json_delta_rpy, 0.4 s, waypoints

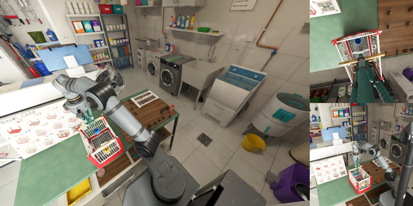R 602 183 246, 0 0 -100, 55 -84 0, 19. Base. Camera 6 117 798, 59 -47 -66, -62 -78 0

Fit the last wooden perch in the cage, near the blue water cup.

{"arm": {"position": {"x": -1.7, "y": 1.1, "z": -44.4}, "rotation": {"roll": 0.5, "pitch": 0.3, "yaw": 0.6}, "grip": 0.00}}
